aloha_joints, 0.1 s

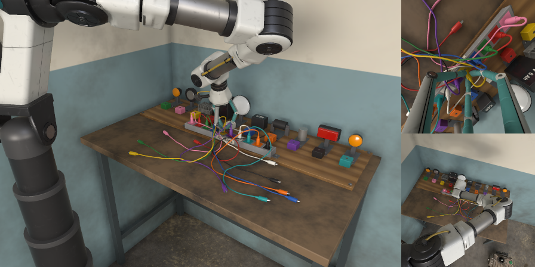R joints 57 72 -94 108 47 -51 73, 531 -444 61, 32 -8 -94, 89 -31 33, 7, tips 0 -10 197, 7 6 198, -9 5 199. Torso joints 496. Base. Camera -589 -516 608, 88 13 -46, 14 -99 -1
[1.002, 1.265, -1.643, 1.888, 0.814, -0.897, 1.268, 0.04, 0.000, -0.010, 0.197, 0.007, 0.006, 0.198, -0.009, 0.005, 0.199, 0.496, 0.000, 0.000, 0.000]

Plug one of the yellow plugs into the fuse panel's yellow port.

[0.918, 1.278, -1.655, 1.939, 0.530, -0.880, 1.466, 0.15, 0.000, 0.011, 0.189, -0.020, -0.011, 0.183, 0.021, -0.012, 0.183, 0.496, 0.000, 0.000, 0.000]
